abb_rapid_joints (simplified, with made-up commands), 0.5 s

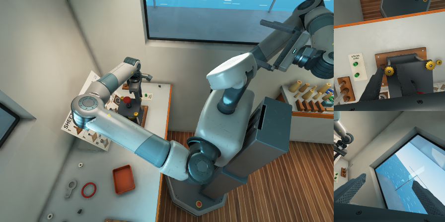R joints 36 135 103 135 142 -114 56, 56 -267 1406, 95 -30 -8, -17 -72 67, 128. L joints 109 8 -103 99 -72 78 -72, 530 -60 993, 0 0 -100, -37 93 0, 37. Torso joints 662. Base. Camera 86 430 1783, 26 -50 -82, -89 -45 0
T_ROB_R: MoveAbsJ [36.0,134.8,103.0,134.6,142.0,-113.9,55.9], v10, fine, tool0;
T_ROB_R: g_MoveTo 128.0;
T_ROB_L: MoveAbsJ [109.3,8.3,-102.6,98.7,-72.1,78.0,-72.0], v10, fine, tool0;
T_ROB_L: g_MoveTo 37.3;
Set_torso [662.3];
Set_base [0.0,0.0,0.0];

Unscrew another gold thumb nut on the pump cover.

T_ROB_R: MoveAbsJ [36.0,134.8,103.0,134.7,142.0,-113.9,55.9], v10, fine, tool0;
T_ROB_L: MoveAbsJ [109.3,8.3,-102.7,98.7,-72.1,78.0,-72.0], v10, fine, tool0;
T_ROB_L: g_MoveTo 0.3;
Set_base [-0.2,-0.1,0.0];
